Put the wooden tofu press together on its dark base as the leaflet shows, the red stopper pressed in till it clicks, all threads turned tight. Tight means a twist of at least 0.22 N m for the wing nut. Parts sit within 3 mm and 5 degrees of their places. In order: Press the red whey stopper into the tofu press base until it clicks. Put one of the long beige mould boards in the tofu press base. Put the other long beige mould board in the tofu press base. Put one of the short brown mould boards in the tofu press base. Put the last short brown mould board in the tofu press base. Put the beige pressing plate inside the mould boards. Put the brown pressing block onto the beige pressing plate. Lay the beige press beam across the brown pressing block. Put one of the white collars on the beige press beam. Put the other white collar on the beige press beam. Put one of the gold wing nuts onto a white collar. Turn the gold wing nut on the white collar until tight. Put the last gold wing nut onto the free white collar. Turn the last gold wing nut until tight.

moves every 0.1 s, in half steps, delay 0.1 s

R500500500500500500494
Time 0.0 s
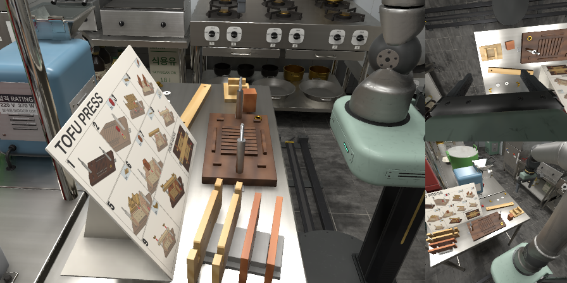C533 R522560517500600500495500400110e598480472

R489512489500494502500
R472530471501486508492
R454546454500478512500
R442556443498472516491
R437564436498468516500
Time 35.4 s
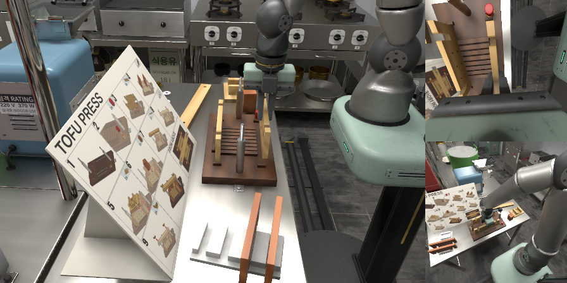C533 R533608439500600500600500494011e587482465

R494512517
R499502504
hold
hold
R500500500
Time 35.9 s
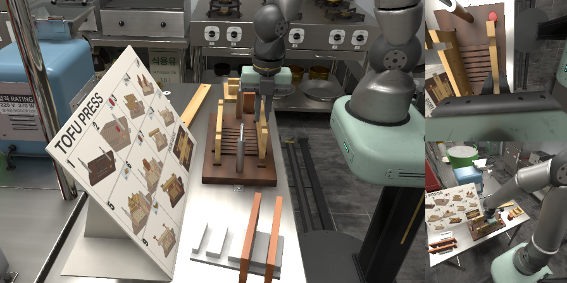C533 R532610442500600500600500494011e585482466

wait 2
R500508500500500498500e487506510
R500516500
R498518500
R500518498
R500516500
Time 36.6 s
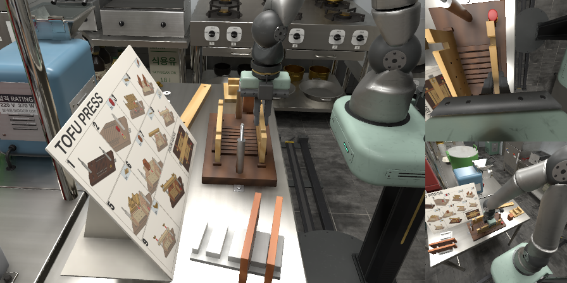C533 R532614441501600500600499494011e581484468

R500512500
R500510498
hold
hold
hold
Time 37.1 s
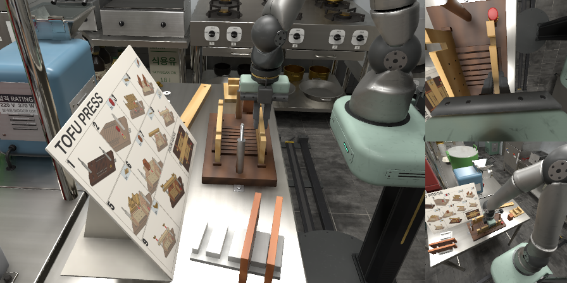C533 R532615441501600501600500494011e580484468

R502504500498500498517
hold
hold
hold
hold
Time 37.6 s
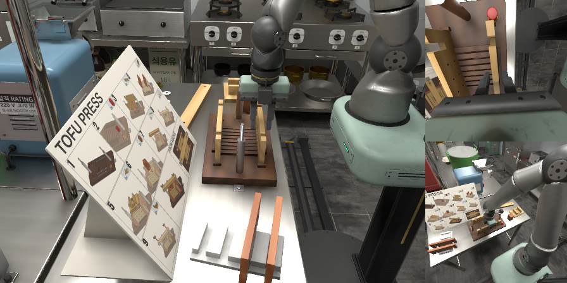C533 R532615441501600500600499494028e579485468

hold
R500472498
R499446492
R499448460500502502500
R496464422500506500500
R497478402500506500500
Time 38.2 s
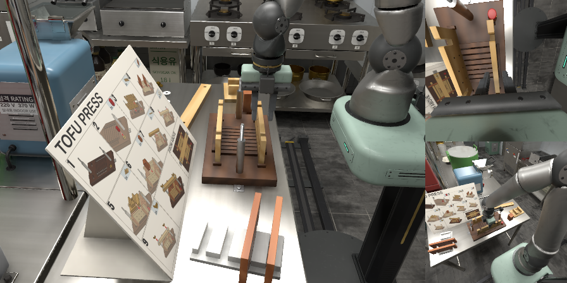C533 R532606435500600500600500493028e586482464

R496486396500506500500
R496490394500508500500
R496492392500508500500
R498496393500506500500
R496500394498506500500
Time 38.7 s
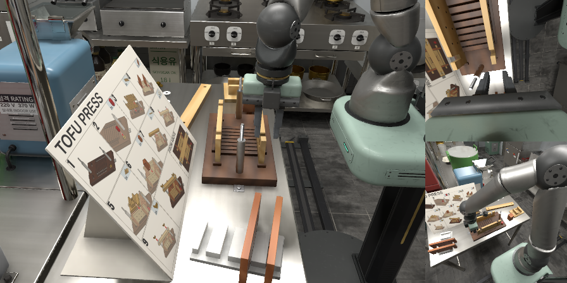C533 R531602406501600501599500486028e575486456

R496502392498506500500
R496502392498508500500
R496506394500508500500
R496508396500506500500
R497510398498506502500
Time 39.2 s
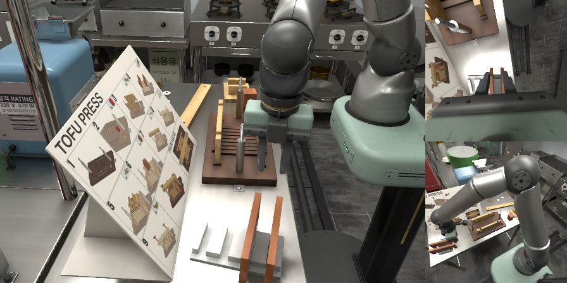C533 R529603376501600501598499480028e563495441

R498512405498506502500
R499510428
R497506450500502500500e482526470
R499502476
hold
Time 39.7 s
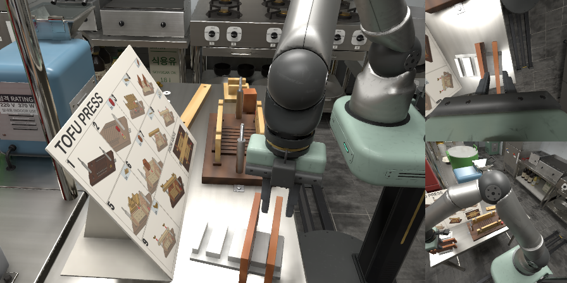C533 R529606356500600501597500476028e557503429

R502498500
hold
R500500500
hold
R500510500
R500526500
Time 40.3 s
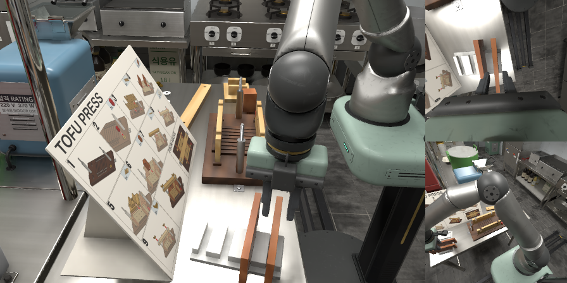C533 R529606356500600500597500476028e557503429

R500538500
R500540500
R500536500
R498528500
R500518500
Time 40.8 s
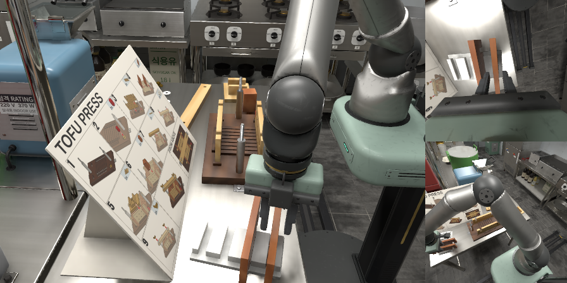C533 R529615356500600500597500476028e554507426

hold
hold
hold
R500500500500502500472
hold
